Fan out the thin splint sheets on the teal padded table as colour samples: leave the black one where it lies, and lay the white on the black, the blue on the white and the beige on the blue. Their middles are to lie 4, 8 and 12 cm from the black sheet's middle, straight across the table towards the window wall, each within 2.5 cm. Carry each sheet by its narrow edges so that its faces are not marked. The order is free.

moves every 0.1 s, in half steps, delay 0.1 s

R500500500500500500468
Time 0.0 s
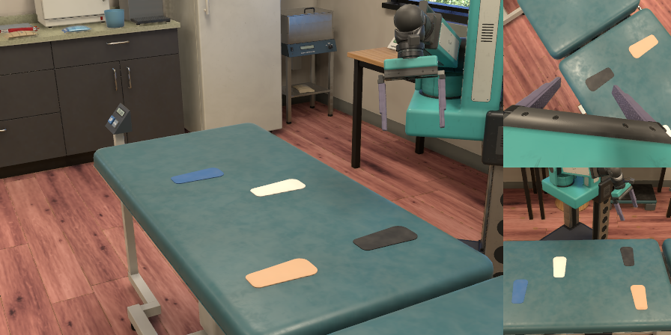C521 R596628642500591459404511524128e607573691

R493504507500498500500
R479512514502494502500
R468520523503486506500
R462526528505478510500
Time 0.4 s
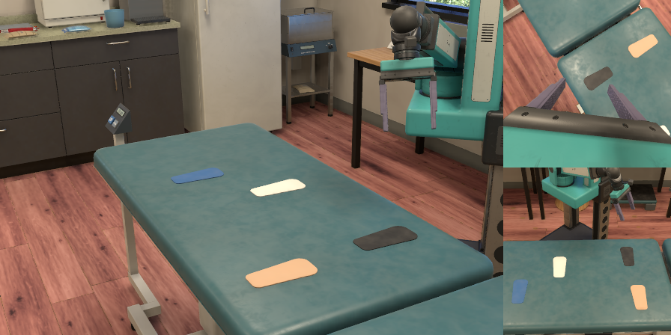C521 R593630644500591460403509521096e605574692

R459530532507472511500
R453532537509468513500
R451536539509466513500
R450538541509464515500
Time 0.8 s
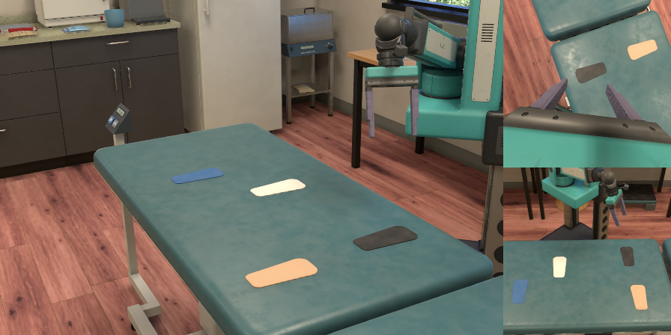C521 R584637651500593464400500500096e598578695

R450536541509464515500
R452536541509464515500
R452536541509464515500
R452538541509464515500
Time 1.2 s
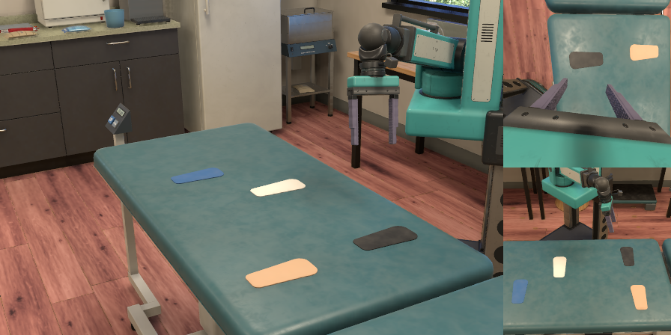C521 R574645659499596470404491473096e590583699

R450538541509466515500
R452536541509466513500
R452536541509464513500
R452536541509464515500
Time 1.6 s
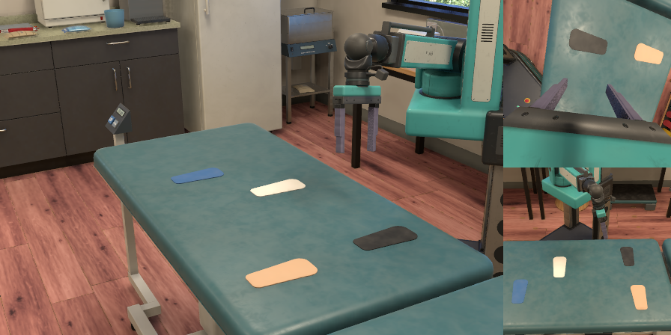C521 R563653668497597476416484448096e583589703

R454536543509464515500
R452536543509464515500
R452536543509464515500
R452538543509464515500
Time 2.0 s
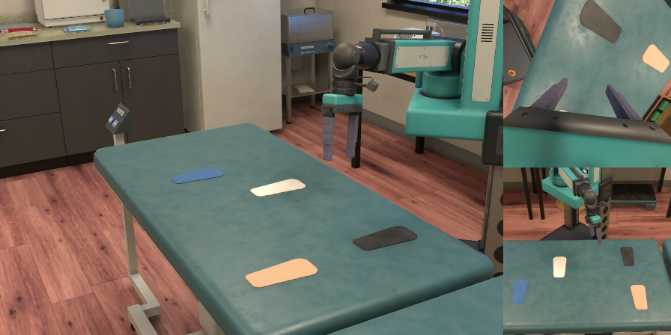C521 R553660677492598481435480427096e577595707

R454536543509464515500
R454534545509466515500
R452534545507466515500
R452534545509464513500
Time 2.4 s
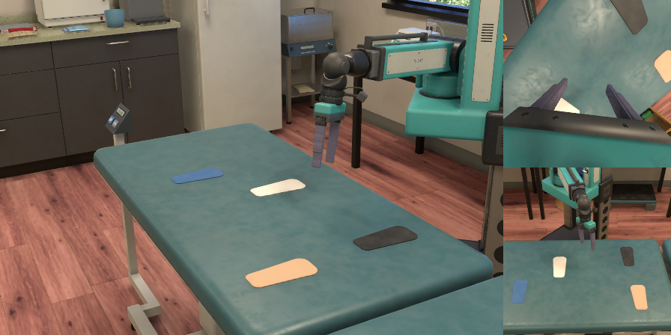C521 R543668686486598484459480411096e572601713

R454534545509464513500
R454532545509464515500
R454532547509464515500
R454532545509464515500
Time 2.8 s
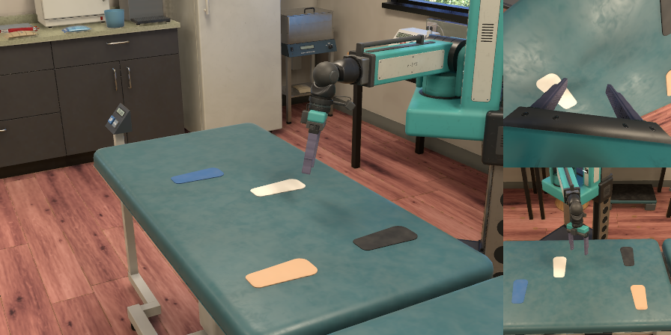C521 R533676696480597486486483403096e568608720

R454532547509464515500
R454530547509466515500
R454530547509466515500
R454530549509464515500
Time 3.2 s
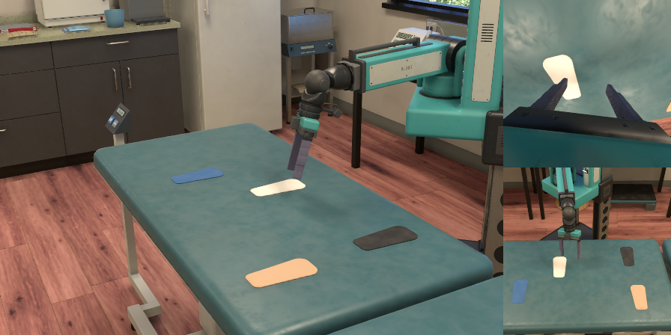C521 R523682706473595486513489402096e564614728

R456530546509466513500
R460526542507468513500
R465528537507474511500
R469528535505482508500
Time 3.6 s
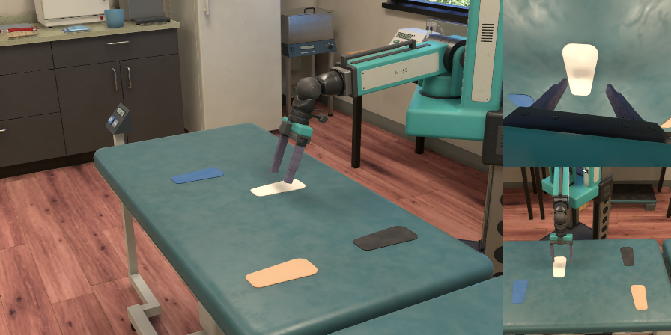C521 R514689715468593484538497408096e559620736

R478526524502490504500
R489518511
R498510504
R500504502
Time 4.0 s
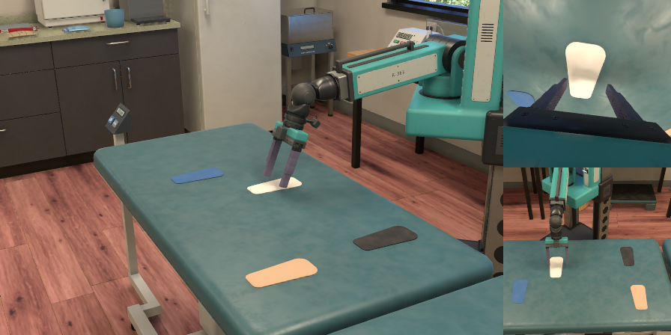C521 R510693719467593483544499410096e556625741

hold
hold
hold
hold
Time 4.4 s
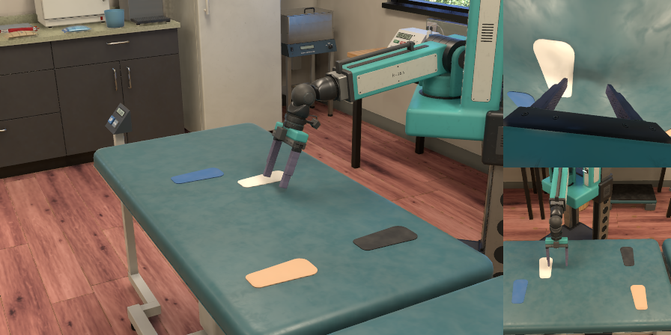C521 R510694720467593483544500410096e556625741

R492498517
R481496534500498500500
R472496547500496500500
R471498549
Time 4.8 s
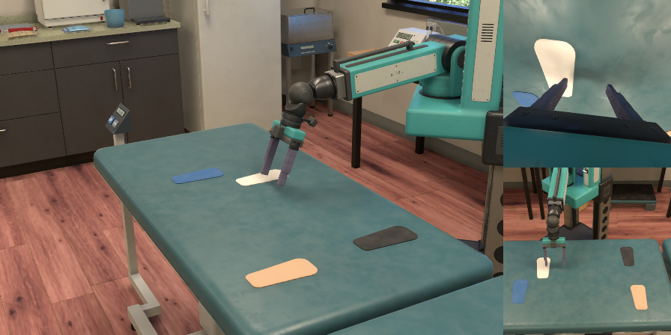C521 R508693724467593483545499411096e555625744

R478502538
R486506525
R493506513
hold
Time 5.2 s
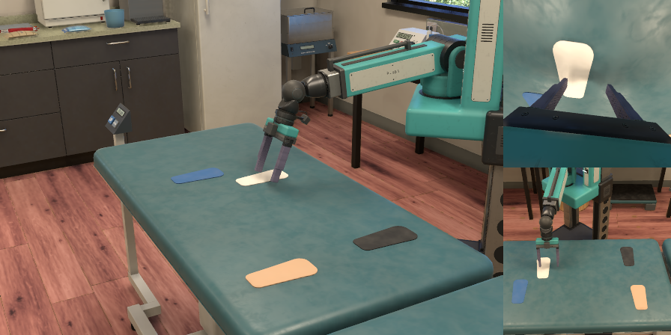C521 R504694732467593482546499411096e551625751

hold
hold
R500502500500498500500
R500508500
R500512500
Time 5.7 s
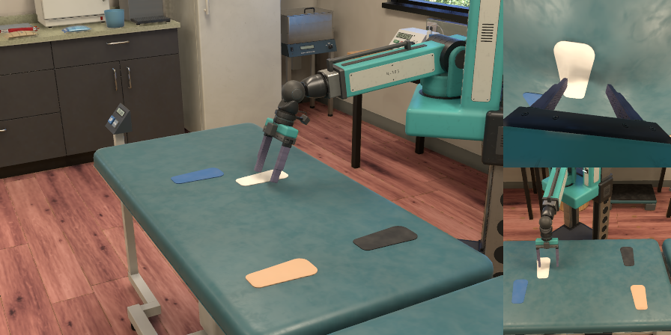C521 R504694732467593482546500411096e550626751

R500512500
R500510500
R500510500
R500510500
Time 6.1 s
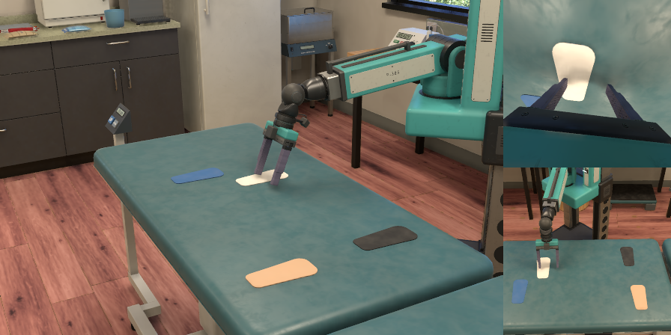C521 R504697732467593482546500411096e550628751

R500500500
hold
hold
hold
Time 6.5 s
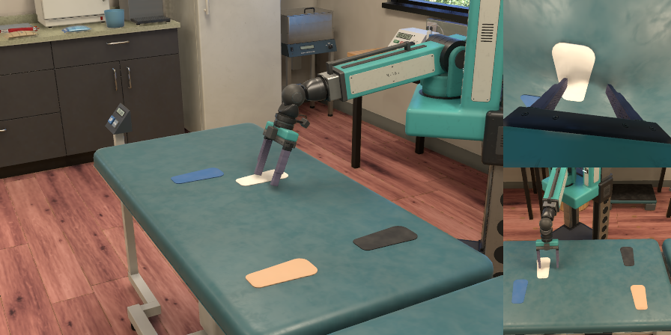C521 R504697732467593483546500411096e550628751

hold
hold
R498492502
R493484509
R484484526500498500500
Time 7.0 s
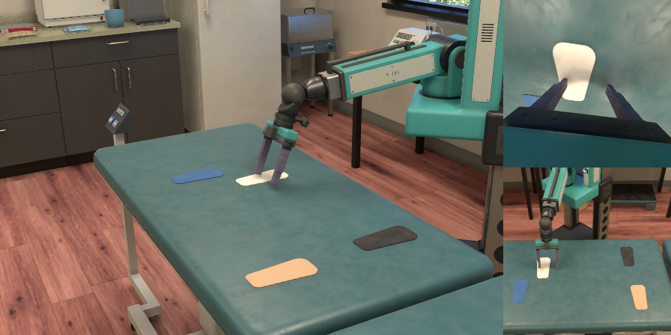C521 R503696732467593482546500411096e550628751

R480492538500496500500
R481500536
R486504525
R493504513
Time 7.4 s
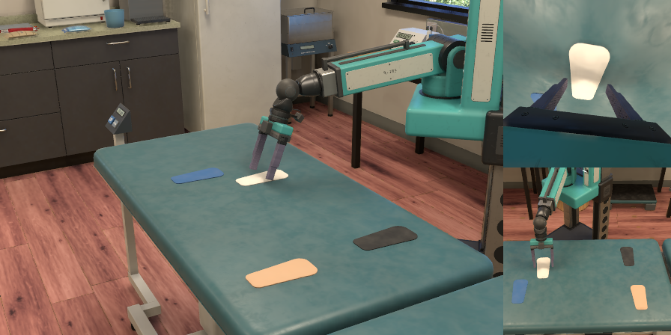C521 R500695739467593482548499412096e547626757

hold
hold
R500500500
R498504502
R498510504
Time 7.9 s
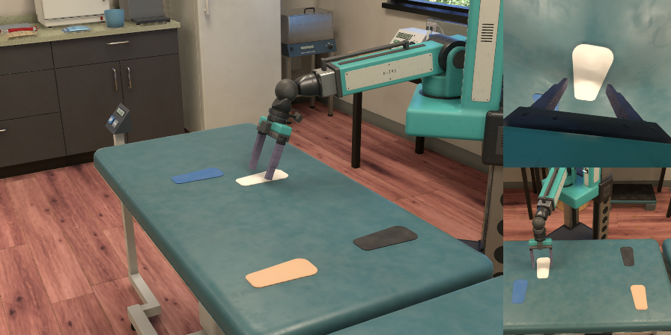C521 R499695740467593482548500412096e546627758

R498512502
R498510502
R500508500
R500508500
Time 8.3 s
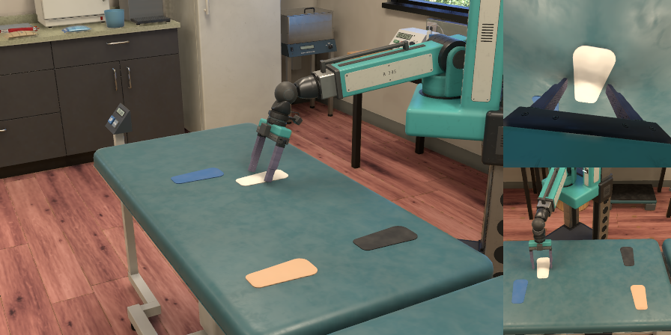C521 R499697740467593482548500412096e546628759

R500510500
R500500500
hold
hold
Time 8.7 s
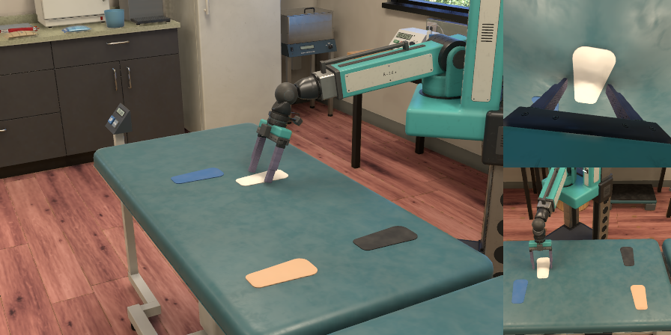C521 R499698740467593482548500412096e546629759

hold
hold
hold
R500500500500500500475
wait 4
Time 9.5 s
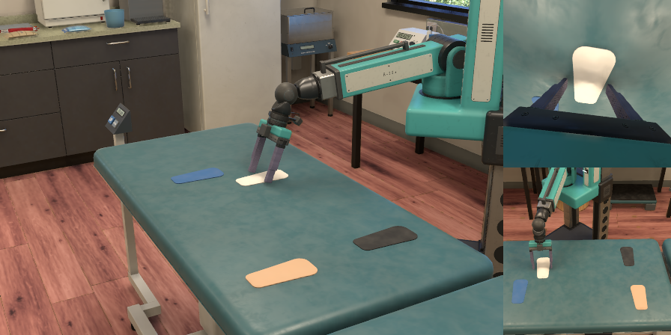C521 R499698740467593482548500412096e546629759

hold
hold
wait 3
R500490500
R500478500
